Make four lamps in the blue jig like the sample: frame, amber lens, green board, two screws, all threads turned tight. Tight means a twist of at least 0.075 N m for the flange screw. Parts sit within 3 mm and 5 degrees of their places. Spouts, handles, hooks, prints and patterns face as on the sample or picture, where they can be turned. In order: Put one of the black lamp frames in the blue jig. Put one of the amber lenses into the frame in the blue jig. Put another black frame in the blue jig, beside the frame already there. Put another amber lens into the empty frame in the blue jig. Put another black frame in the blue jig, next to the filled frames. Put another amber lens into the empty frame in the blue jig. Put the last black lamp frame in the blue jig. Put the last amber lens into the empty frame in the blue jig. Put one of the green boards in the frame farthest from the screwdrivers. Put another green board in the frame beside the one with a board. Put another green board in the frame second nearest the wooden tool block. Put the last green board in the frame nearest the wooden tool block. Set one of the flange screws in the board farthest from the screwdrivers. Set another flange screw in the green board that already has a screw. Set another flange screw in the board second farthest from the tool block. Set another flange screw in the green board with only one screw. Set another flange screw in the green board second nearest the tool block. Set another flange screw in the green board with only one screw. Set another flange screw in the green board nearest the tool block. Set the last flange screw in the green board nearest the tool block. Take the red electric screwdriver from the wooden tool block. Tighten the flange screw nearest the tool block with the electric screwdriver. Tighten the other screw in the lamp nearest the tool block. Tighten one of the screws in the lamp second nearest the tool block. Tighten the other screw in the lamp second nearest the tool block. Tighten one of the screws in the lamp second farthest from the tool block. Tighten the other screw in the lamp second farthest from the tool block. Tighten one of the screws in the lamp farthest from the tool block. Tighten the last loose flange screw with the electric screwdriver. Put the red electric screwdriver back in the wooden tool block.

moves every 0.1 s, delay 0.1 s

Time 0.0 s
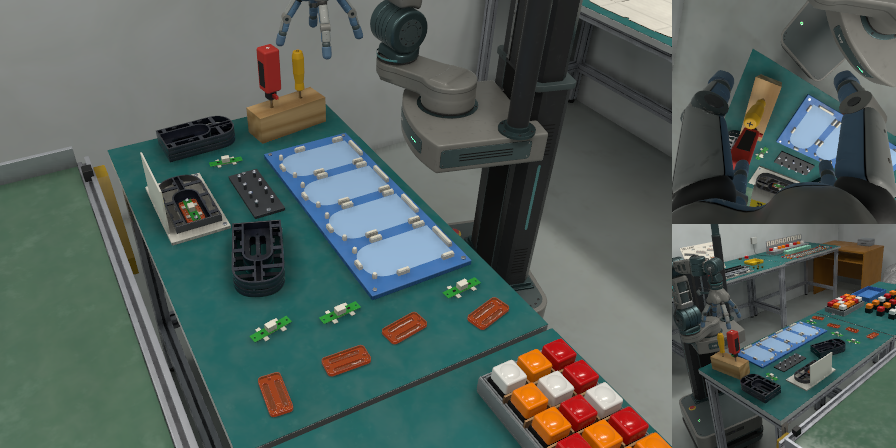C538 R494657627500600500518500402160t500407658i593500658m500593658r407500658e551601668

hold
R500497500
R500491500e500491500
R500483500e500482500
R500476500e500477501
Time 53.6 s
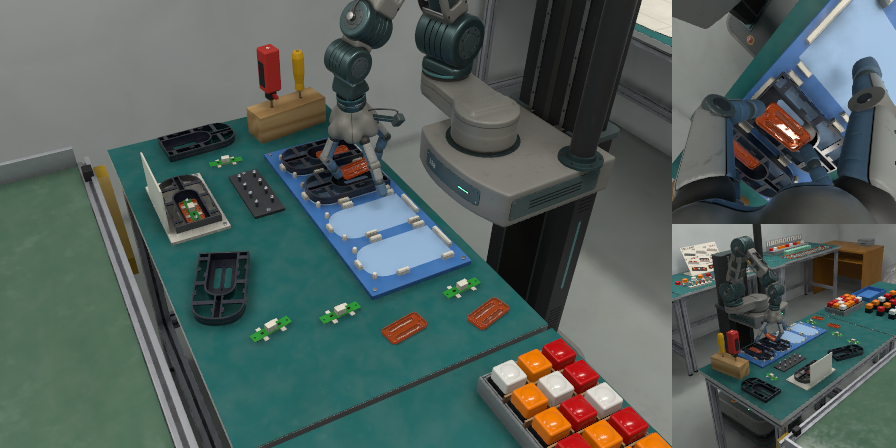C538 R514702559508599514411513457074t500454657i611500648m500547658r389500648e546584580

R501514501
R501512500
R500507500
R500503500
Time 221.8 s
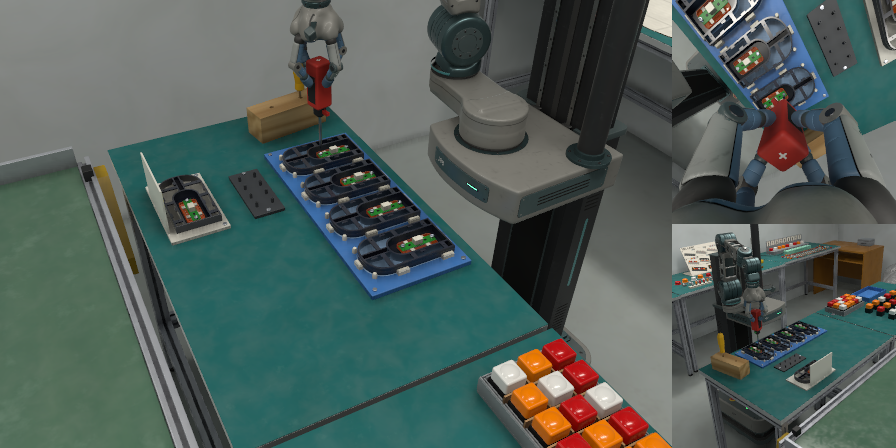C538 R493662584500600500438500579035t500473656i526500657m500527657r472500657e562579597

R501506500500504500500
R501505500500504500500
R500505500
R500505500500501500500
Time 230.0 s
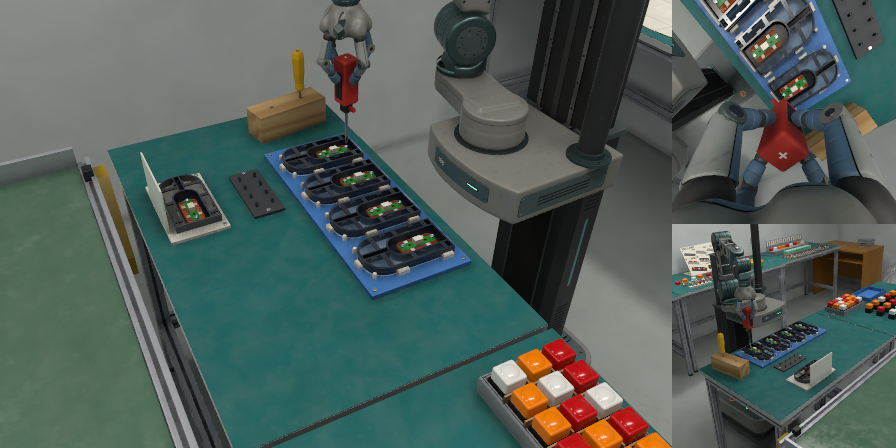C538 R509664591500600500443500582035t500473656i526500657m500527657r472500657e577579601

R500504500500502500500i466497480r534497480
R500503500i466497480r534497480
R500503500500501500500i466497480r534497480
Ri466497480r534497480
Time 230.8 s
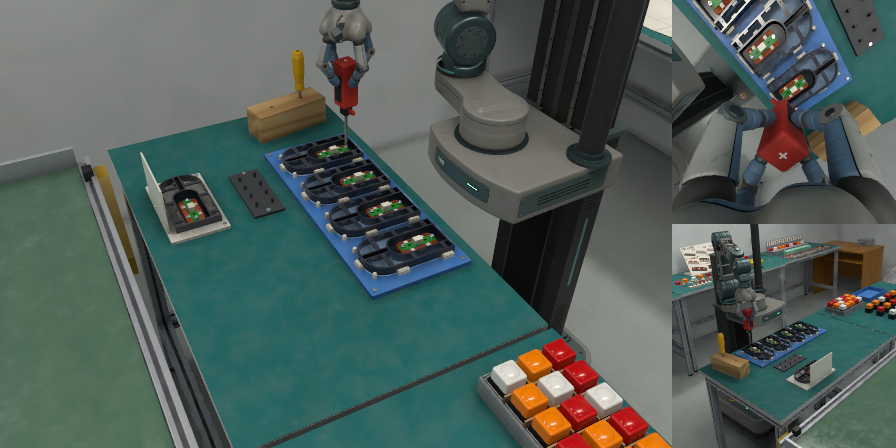C538 R508665591500600500446500584035t500473656i526500657m500527656r472500657e577579600

Rt500520491i466496481r534496480
Ri466496481r534496480
R501504501500501500500i466496481r534496480
Rt500521490i466496480r534496480
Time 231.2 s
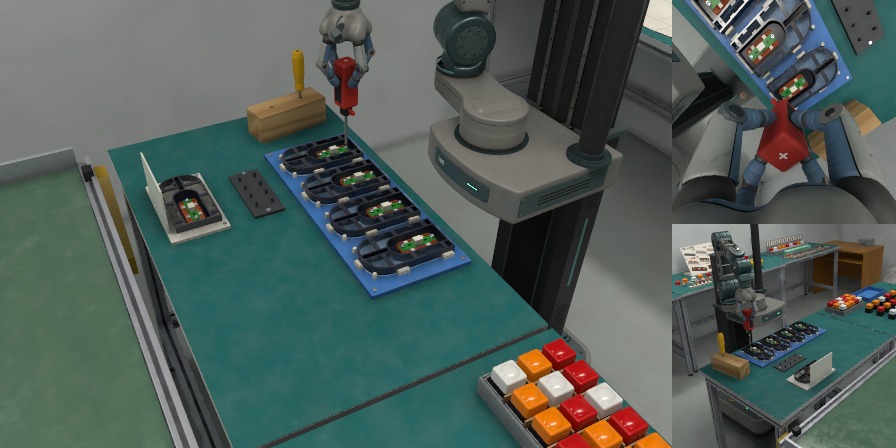C538 R508666591500600500446500584035t500473656i526500657m500527656r472500657e577579600

Ri466496480r534496480
Ri466496480r534496480
R500503500500501500500t500520491i466496481r534496480
Ri466496481r534496480
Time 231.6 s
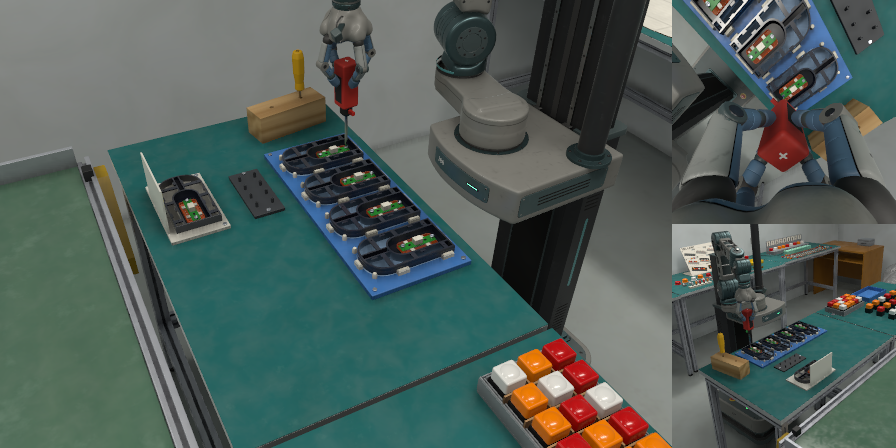C538 R509666591500600500447500585035t500473656i526500657m500527656r472500657e577579600

Ri466496480r534496480
R500503500t500521490i466496480r534496480
R500503500500501499500i466496480r534496480
Ri466496480r534496480
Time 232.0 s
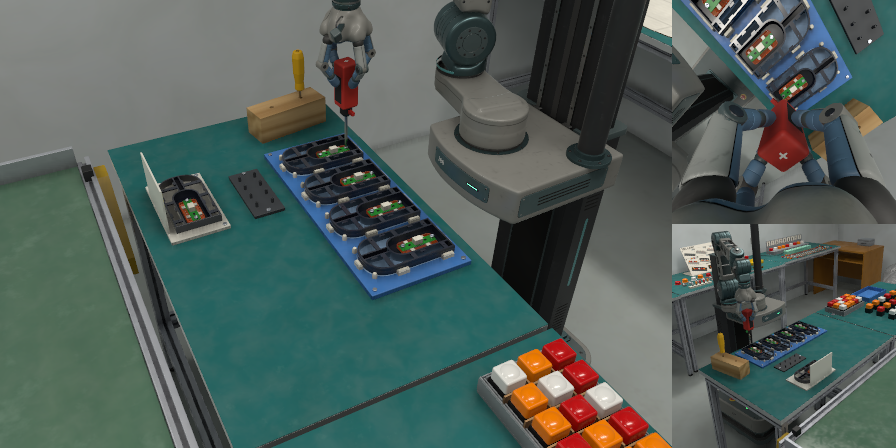C538 R508666591500600500448500585035t500473656i526500657m500527656r472500657e577579600

Ri466496480r534496480
Ri466496480r534496480
R500503500501501500500i466496480r534496480
Ri466496480r534496480
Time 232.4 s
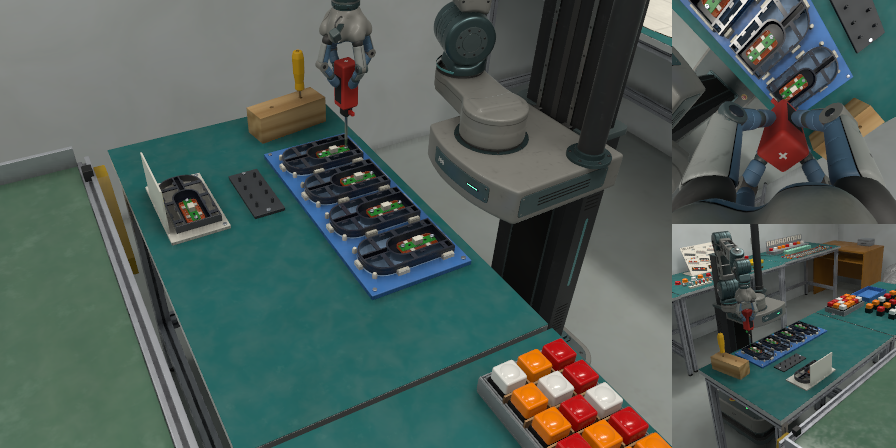C538 R508666591500600500449500586035t500473656i526500657m500527656r472500657e577579600

Rt500520491i466496481r534496480
R501503500500500500500i466496481r534496480
Ri466496480r534496480
R500503501500501500500t500521490i466496480r534496480
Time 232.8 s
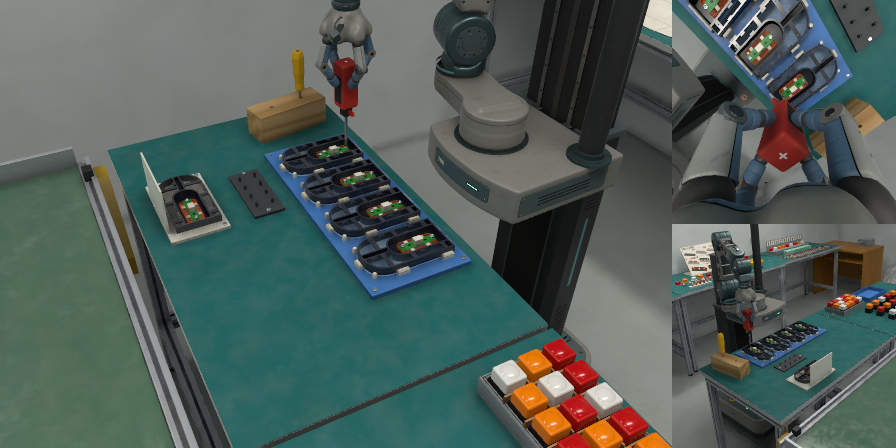C538 R508666591500600500449500586035t500472656i526500657m500527656r472500657e577579600

Ri466496480r534496480
R500503500i466496480r534496480
Rt500520491i466496481r534496480
R501504500500501500500i466496481r534496480
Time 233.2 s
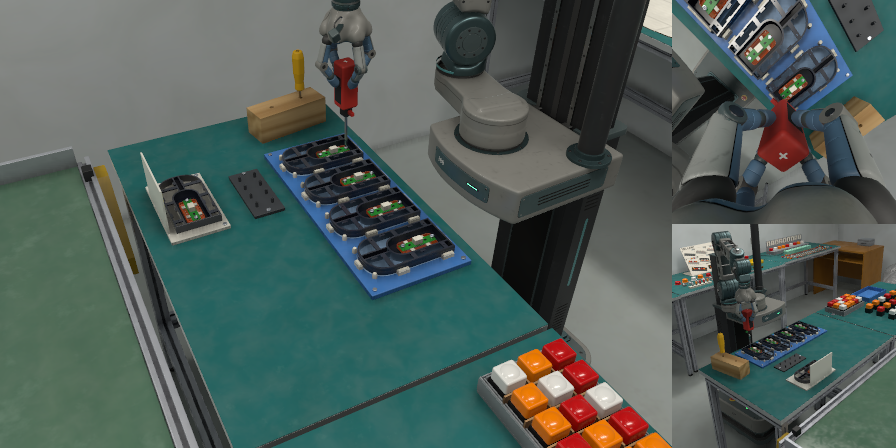C538 R508666591500600500450500587035t500473656i526500657m500527657r472500657e577579600

Ri466496480r534496480
Rt500521490i466496480r534496480
Ri466496480r534496480
R500503500500501499500i466496480r534496480
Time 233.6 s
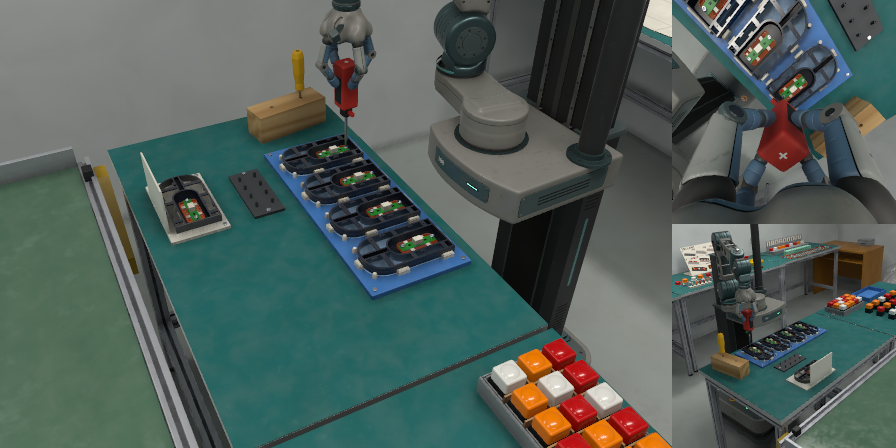C538 R508666591499600500451500587035t500473656i526500657m500527656r472500657e577579600

Rt500520491i466496480r534496480
Ri466496480r534496480
R501503500501501500500i466496480r534496480
Rt500521490i466496480r534496480
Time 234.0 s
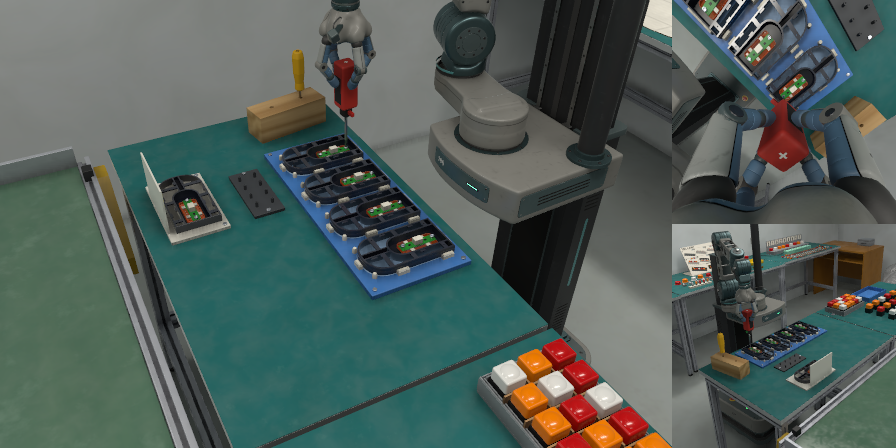C538 R508666591500600500451500587035t500472656i526500657m500527656r472500657e576579600

R500499500500500500500i466496480r534496480
Rt500520491i466496480r534496480
Rt500521490i466496480r534496480
Ri466496480r534496480
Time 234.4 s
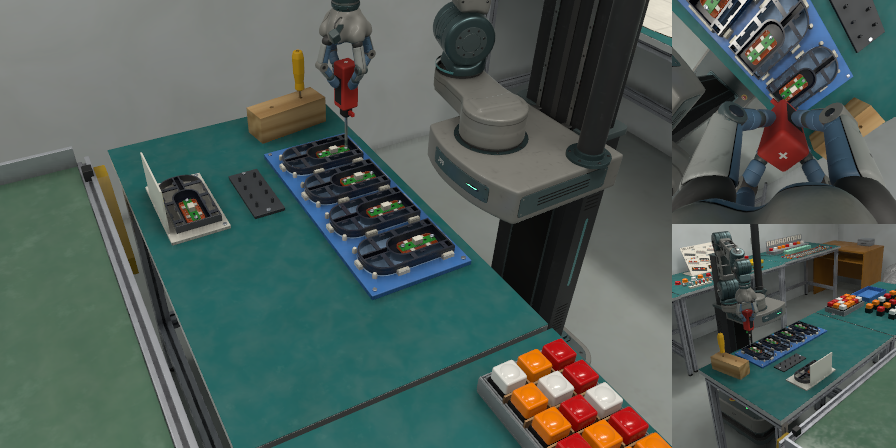C538 R508666591500600500449500586035t500472656i526500657m500527657r472500657e576579600

Ri466496480r534496480
Ri466496480r534496480
R500499500500496500500i466496480r534496480
R500499500500488500500i466496480r534496480
R500499500500483500500i466496480r534496480
